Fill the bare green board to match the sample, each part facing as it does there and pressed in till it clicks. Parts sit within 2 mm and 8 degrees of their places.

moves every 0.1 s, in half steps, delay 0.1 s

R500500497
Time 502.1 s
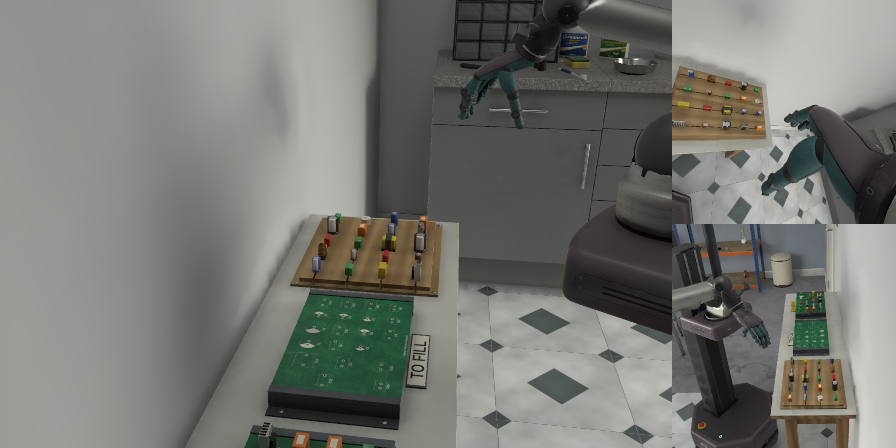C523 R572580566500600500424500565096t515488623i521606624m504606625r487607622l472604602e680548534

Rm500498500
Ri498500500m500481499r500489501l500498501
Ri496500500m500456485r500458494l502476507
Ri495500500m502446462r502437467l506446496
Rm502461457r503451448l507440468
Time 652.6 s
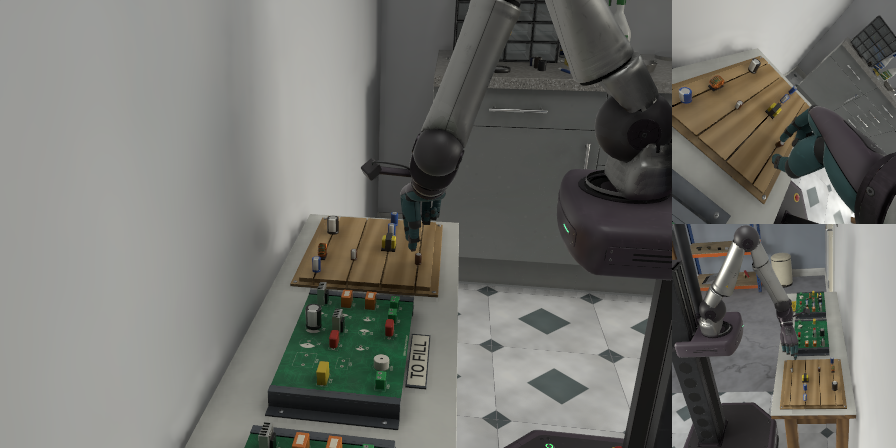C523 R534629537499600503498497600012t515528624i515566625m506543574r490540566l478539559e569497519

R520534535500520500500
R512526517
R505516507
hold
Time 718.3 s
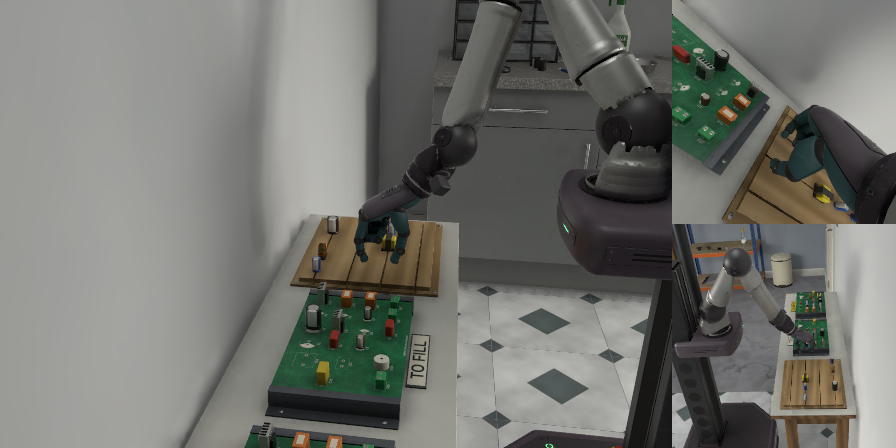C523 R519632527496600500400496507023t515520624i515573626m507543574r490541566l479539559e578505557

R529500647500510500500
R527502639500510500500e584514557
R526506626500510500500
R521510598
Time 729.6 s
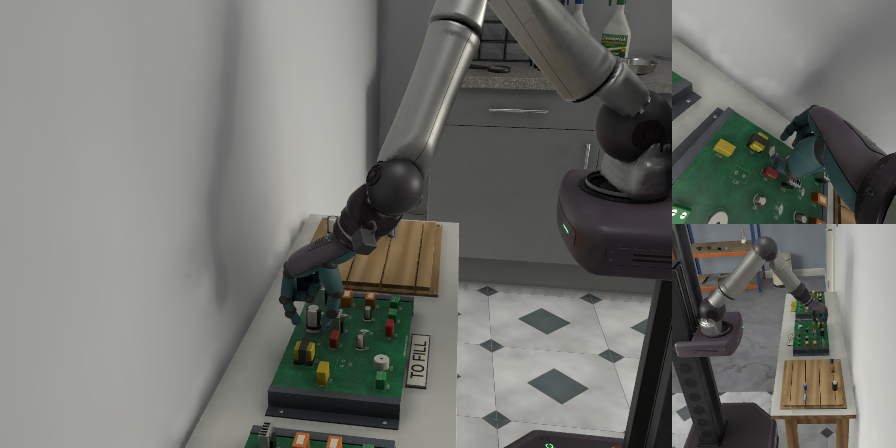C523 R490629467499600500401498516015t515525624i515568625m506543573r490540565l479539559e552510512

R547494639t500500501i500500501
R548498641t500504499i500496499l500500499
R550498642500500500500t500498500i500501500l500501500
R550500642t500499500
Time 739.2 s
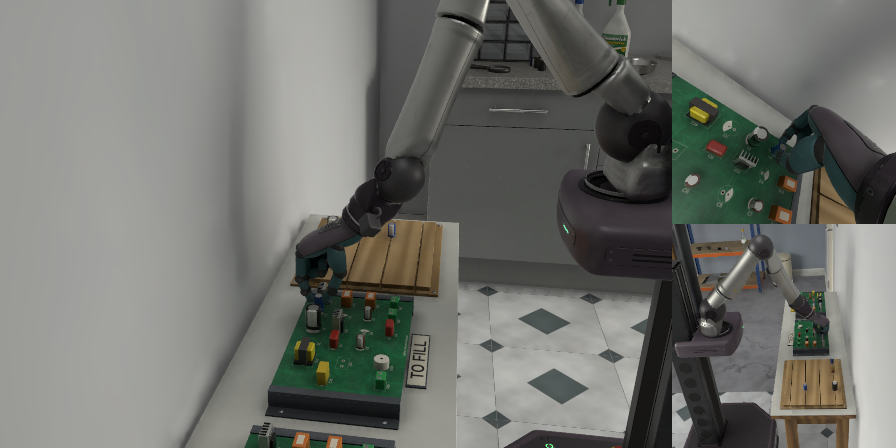C523 R492634492496600500402496518003t515535624i516560625m507545563r490543556l478542551e556507518

R503506501
R503504501
hold
hold
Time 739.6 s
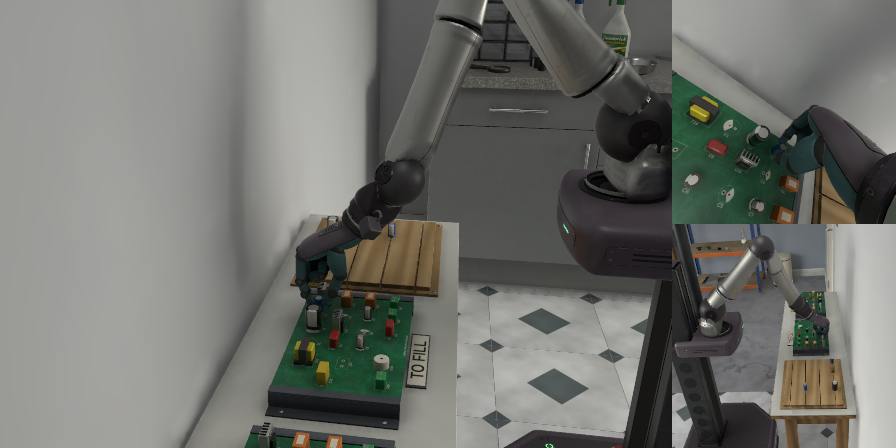C523 R492635492496600500402496518003t515535624i516560625m507545563r490543556l478542551e555507518

R503502501t503522492i504478491
R503504501t504528488i505472487
R503508501i506472486
R504510500t504528487i505471486
R505512502
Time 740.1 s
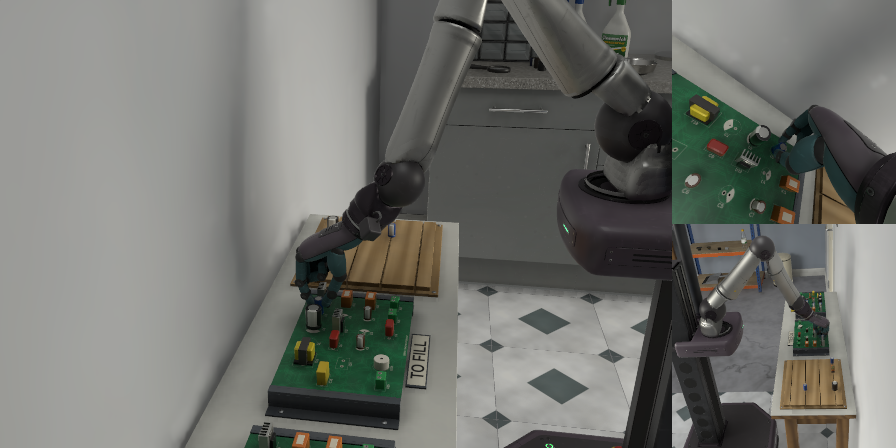C523 R492635492496600500402496518002t515535624i516559625m507545563r490543556l478542551e555508518

R505514502
hold
R504510500
hold
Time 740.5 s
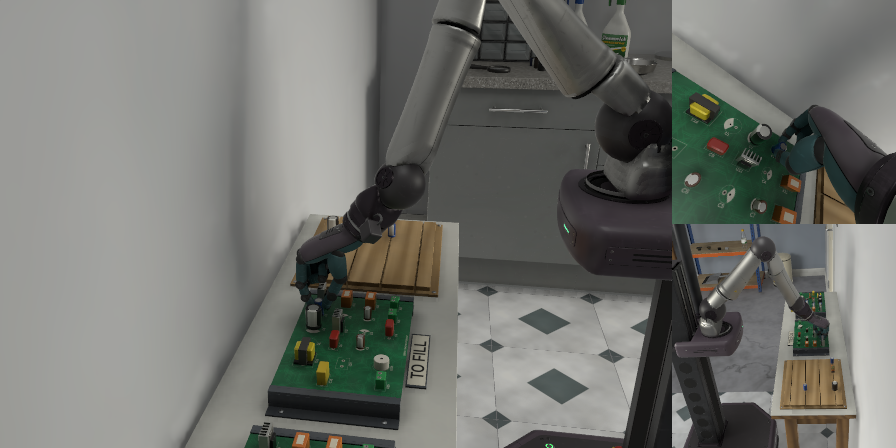C523 R492636492496600500402496518001t515536623i517560625m507545563r490543556l478542551e554509518

R504510500
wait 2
R504504500t502514495i502485494
R504500500t500499500i500499500
R504498500t500498500i500502500
Rt500496500i500503500
hold
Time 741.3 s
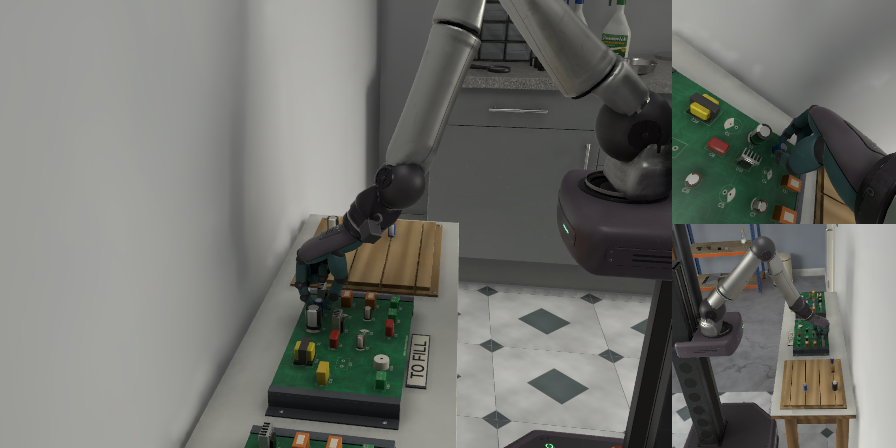C523 R492636492496600500402496518005t515534623i516562625m507545563r490543556l478542551e554508518

Rt500498500i500501500
hold
hold
R501488502
R502476506501498502500
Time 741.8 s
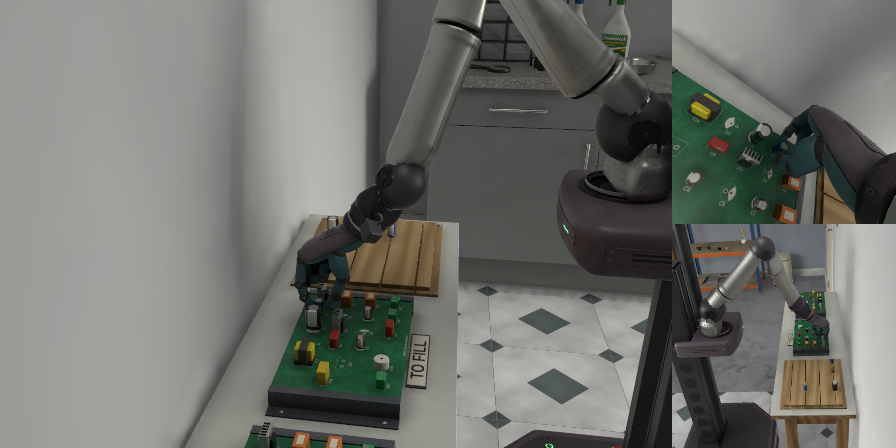C523 R492636492496600500402496517008t515531623i516564625m506545563r490543556l478542551e555508518

R501462522501490502500
R499454542500482500500t500496500i500502500m500499503r500499502l500499501
R496460567500470500500t500496501i499503500m500499507r500497503l500500503
R495472585500462500500t500496501m500498507r500498506l500499503
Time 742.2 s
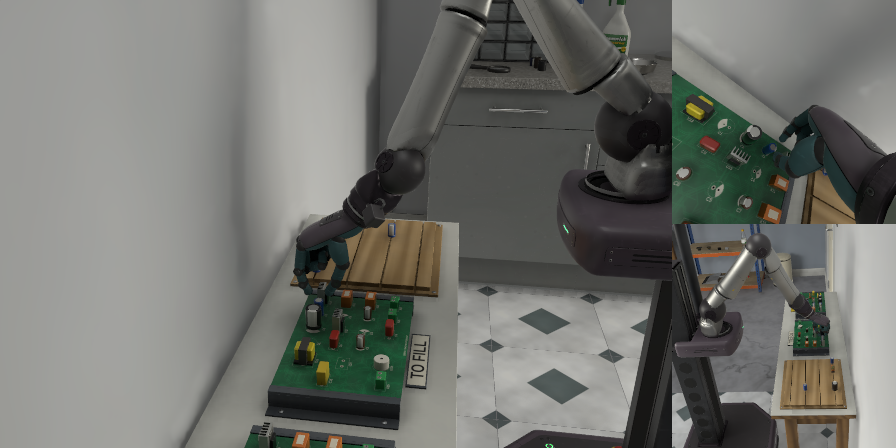C523 R492631496496600500401496512010t515529624i516565625m506544565r490542557l478541552e559505519

R496484596500456500500m500500503r500499504l501498506
R496492602500454500500m500500502
R497496604500454500500m500500502r500500502l500500503
R497498604500454500500m500500502r500500502l500500502
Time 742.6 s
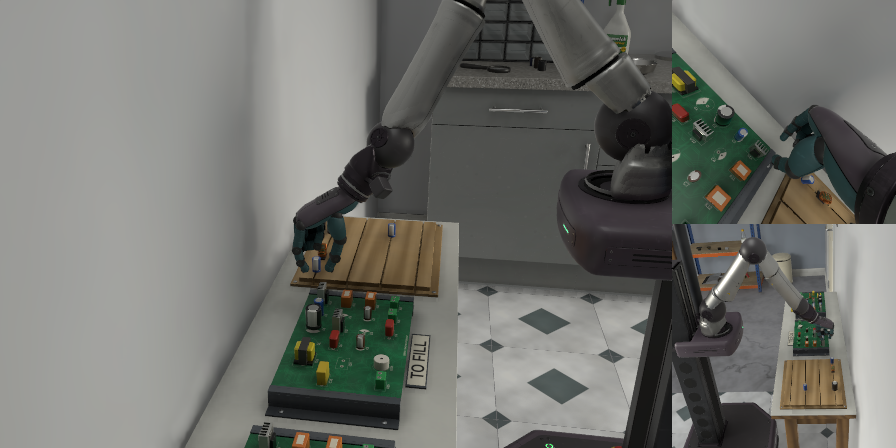C523 R491628510496600499401496488014t515527624i516567625m507543570r490540562l479539558e564504535

R496500602500454500500m500500502r500500502
R496502602500454500500m500500502r500500502
R496510596500456500500m500500502r500500502
R498518586500462500500m500501502r500500502e526558591
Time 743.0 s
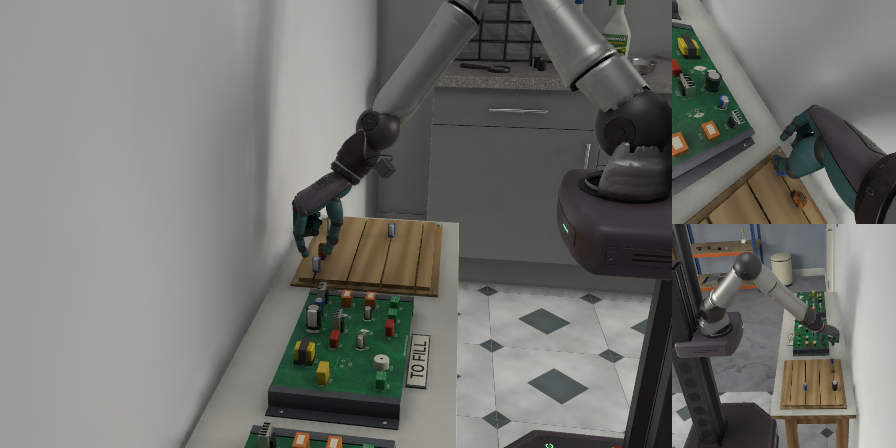C523 R490628526497600499407497463014t515526624i516567625m507543573r490540565l478539559e570510557

R499524564500472500500e513550564
R500526539500482500500e502540540
R499520518e497526523
R501514506e497516512
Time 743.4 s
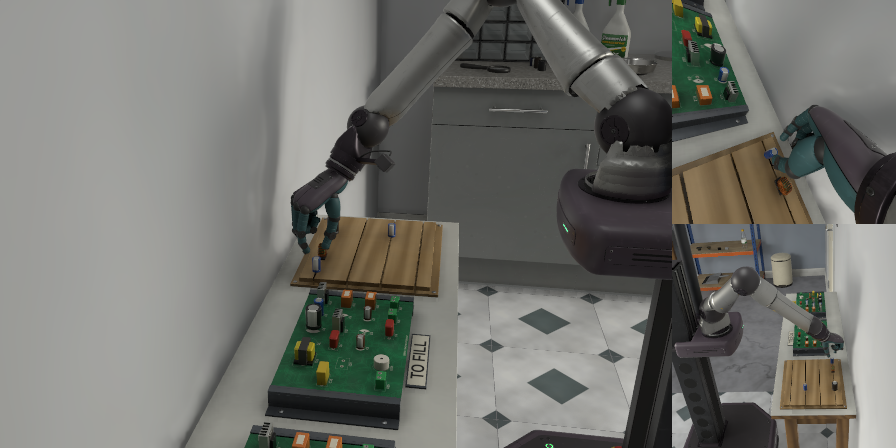C523 R489632536497600498414497449014t515526624i516567625m507544574r490540566l479539559e573518569

Re498508505
hold
hold
hold
hold
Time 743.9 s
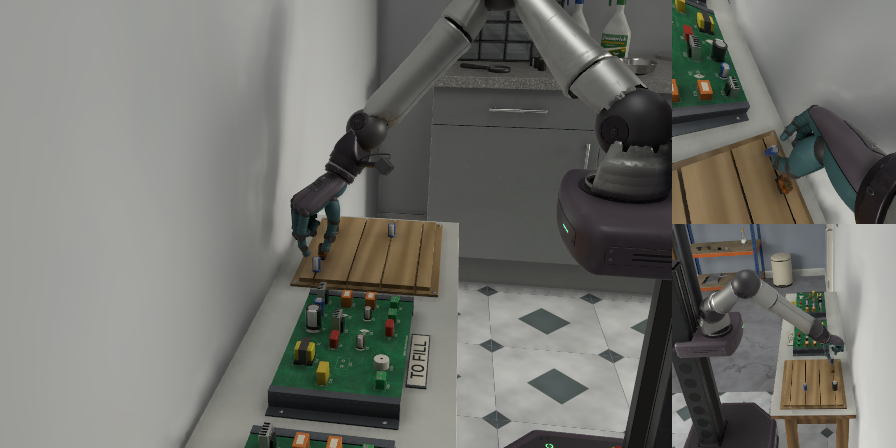C523 R489634537497600498415497448014t515526624i516567625m507544574r490540566l479539559e573520570

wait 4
R501506497500494500500
R501514497500488500500
R502522499500488500500
R502524499t501505500i500495500
R502520499
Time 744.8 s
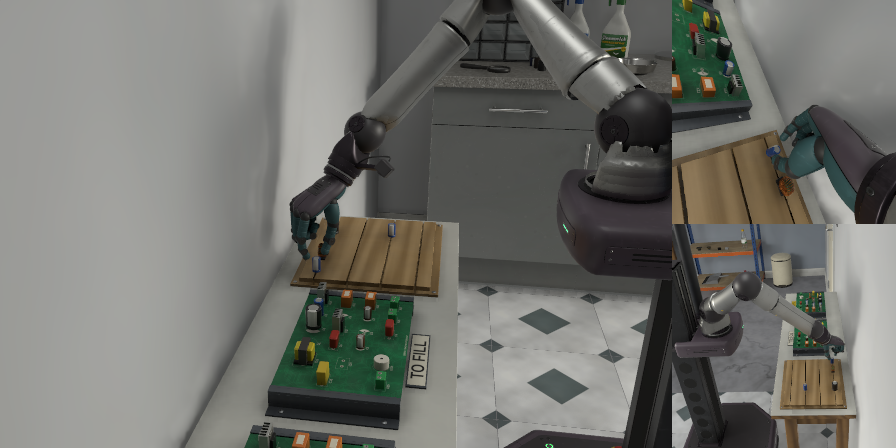C523 R489635537497600498417497444014t515526624i516567625m507544574r490540566l479539559e572522572

R502514499t500505500i500495500
Rt500504500i500495500
Rt499504500i500495500
Rt500502500i500498500
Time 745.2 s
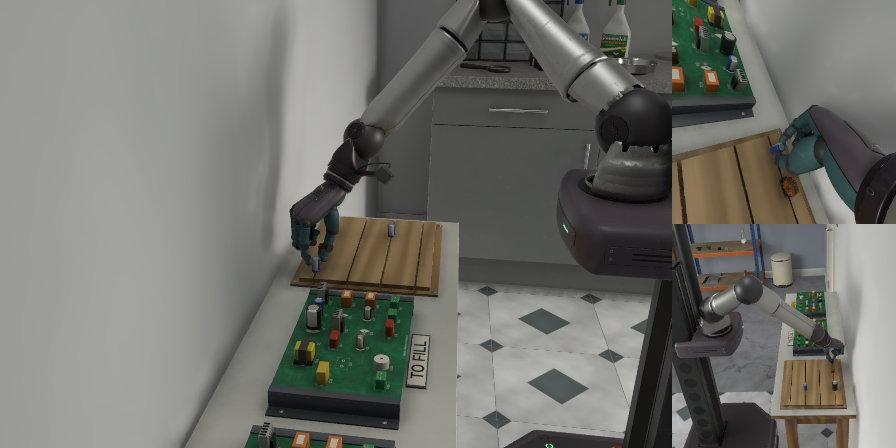C523 R489638536498600498418497443005t515532625i516561626m507544574r490540566l479539559e571525573

Rt501505498i501494498m500500499r500500499
Rt501511496i502488496m500500497r500500497l500500497
Rt502516494i503484494l501500497
R500492500m500500497r500500497
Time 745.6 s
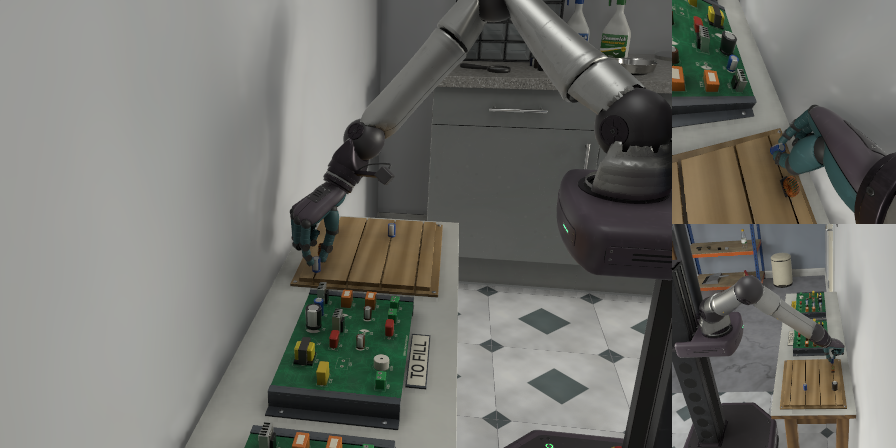C523 R489638536498600498418497443003t515533624i516559626m507544573r490540565l478539559e571525573

R500480500m500500497r500500497l501501498
R503460497501506502500m500500497r500500497l501501498
R506440489501514502500m500500497r500500497l500500498
R510436478500532500500m500500497r500500497l500500498
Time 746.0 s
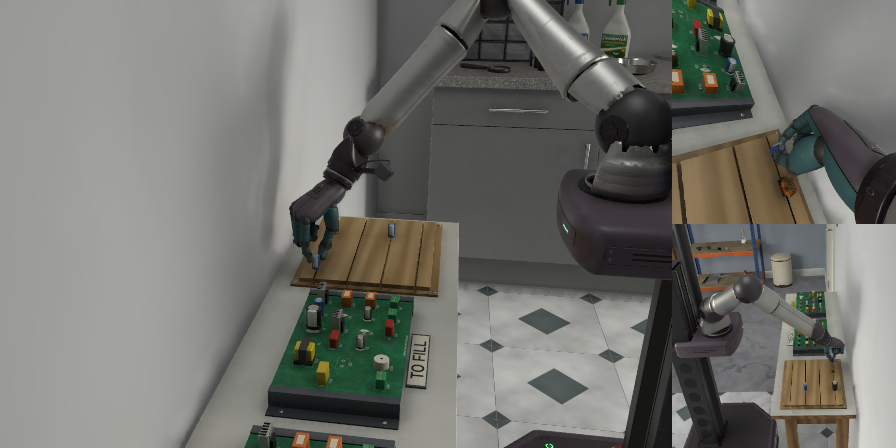C523 R489636536497600498417497444002t515534624i516559625m507544569r490540561l479540555e572523572

R514450466500550500500
R516470456500564500500m500500497r500501498l500501498
R519482453500572500500
R519488453500574500500m500500497l500501498e471436367
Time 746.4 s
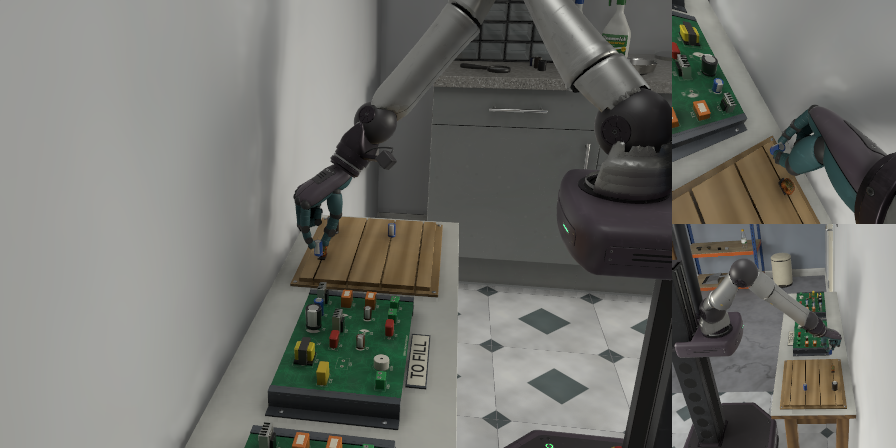C523 R491628532497600499407497464002t515534624i516559625m507544566r490540558l479540553e573511561

R519492453501576502500m500501498r499501499e468446357
R520494454503576501500e470456350
R520496454503576501500
R519496453503576501500r500501499l500501500
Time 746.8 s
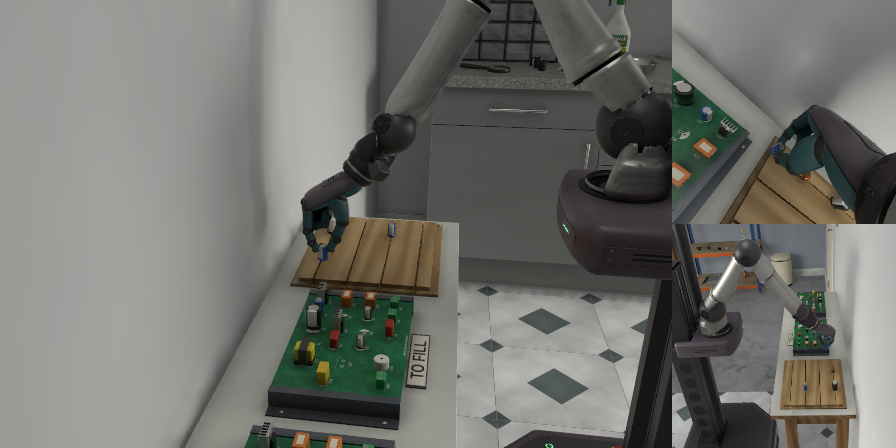C523 R493627524497600499400497505003t515534624i516559625m507545563r490541557l478541551e569502540

R519496453503576501500
R521498452502576499500e481502406
R521500452502576499500
R522502451501578497500
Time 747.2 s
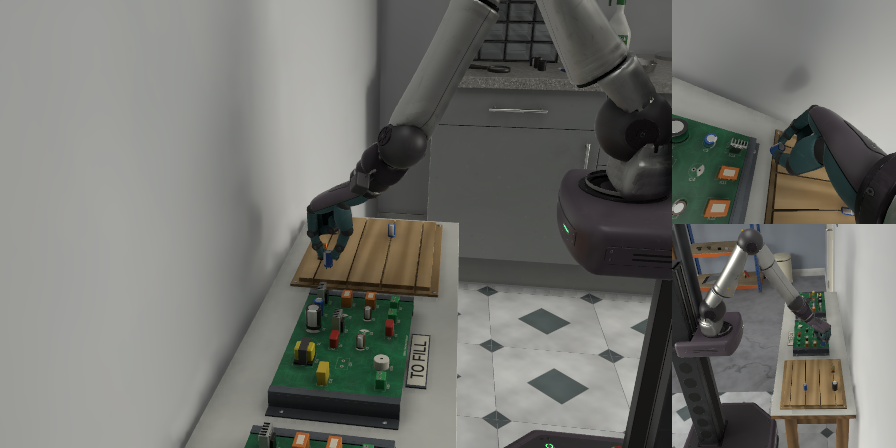C523 R496626516496600502411495546003t515534624i516559625m507545563r490542556l478542551e565499520

R522502449499576498500
R523502448499576498500
R522500449499576498500
R522500451499576498500
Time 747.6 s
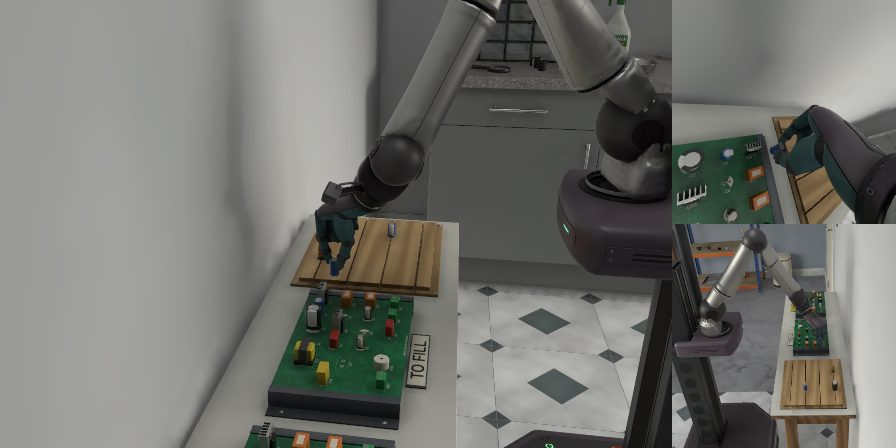C523 R499626509497600503438495579003t515534624i516559625m507545563r490542556l478542551e561502512

R521500452499576498500
R521500452499576498500
R520500450501576497500
R520500450501576497500
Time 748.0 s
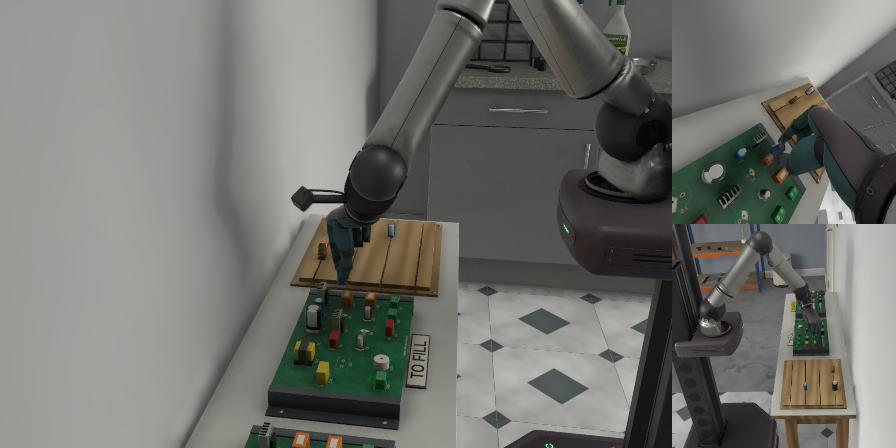C523 R502626501499600504476496597003t515534624i516559625m507545563r490542556l478542551e556507506

R519500453499576498500
R519498453500576500500
R519498453500576500500
R519500453500576500500
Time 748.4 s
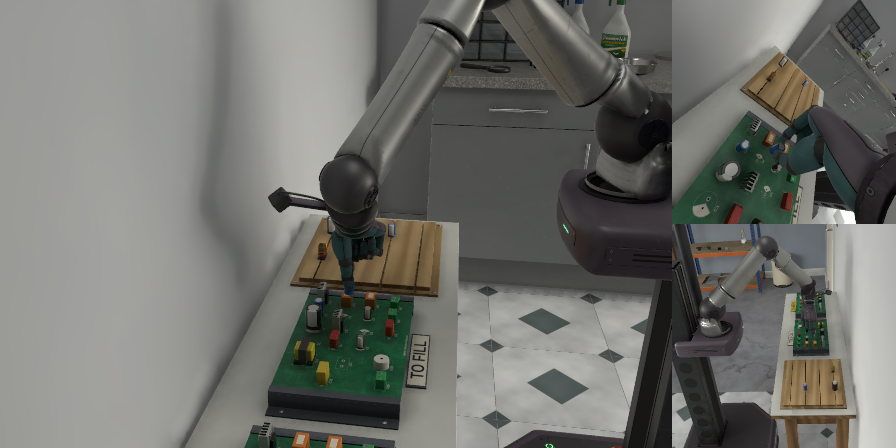C523 R504626494501600504514496599003t515534624i516559625m507545563r490542556l478542551e550514501

R519502453499576498500
R520506454499574498500e467544505
R518508455499572498500e465548524
R516512462500564500500t503515496i502484494r500501500e463550536
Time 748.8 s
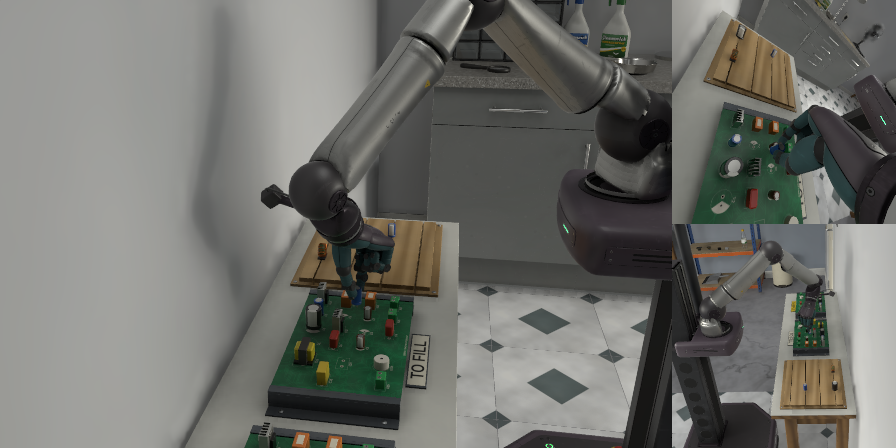C523 R507627485503600503558496582003t515534624i516559625m507545563r490542556l478542551e546520500

R513516470500550500500e467546538
R509518481500534500500e474538531
R507518491
R505518496
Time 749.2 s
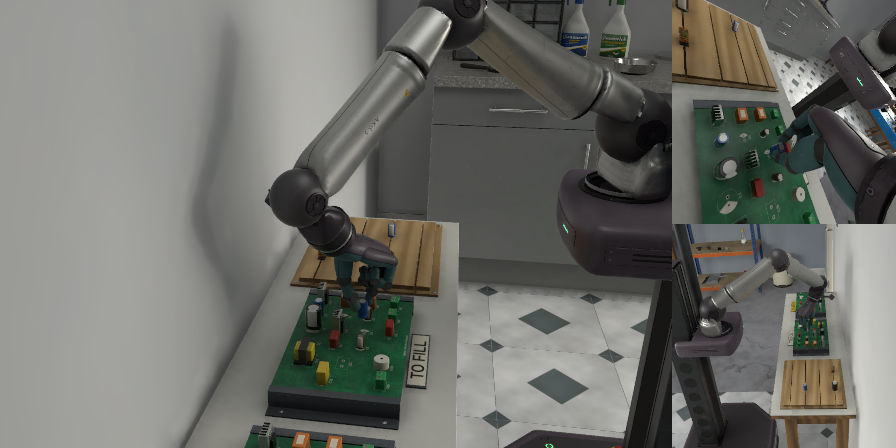C523 R509629479504600502580495560003t516534624i516559625m507545563r490543556l478542551e541527505

R502514499498504501500e490518511
R503512501e491516515
R501508502e490516517
Re493514514
